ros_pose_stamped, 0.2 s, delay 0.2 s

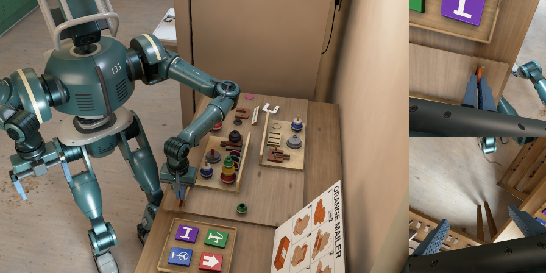R 392 -278 261, 0 0 -100, 0 100 0, 110. L 455 95 50, 0 0 -100, -70 -71 0, 5. Base. Camera 1287 -308 1088, -65 39 -65, 53 85 -2
right_pose: {position: {x: 0.3919, y: -0.2777, z: 0.2614}, orientation: {x: 0.000, y: -1.000, z: 0.000, w: 0.000}}
right_gripper: {position: 0.1100}
left_pose: {position: {x: 0.4553, y: 0.0950, z: 0.0502}, orientation: {x: -0.926, y: 0.379, z: -0.001, w: 0.001}}
left_gripper: {position: 0.0047}
base: {forward: 0.0000, left: 0.0000, turn_left: 0.000}

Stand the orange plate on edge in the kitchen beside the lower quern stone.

right_pose: {position: {x: 0.3918, y: -0.2777, z: 0.2614}, orientation: {x: 0.000, y: -1.000, z: 0.000, w: 0.000}}
left_pose: {position: {x: 0.4531, y: 0.1061, z: 0.0967}, orientation: {x: -0.932, y: 0.363, z: -0.001, w: 0.000}}
left_gripper: {position: 0.0002}
base: {forward: 0.0000, left: -0.0001, turn_left: 0.000}
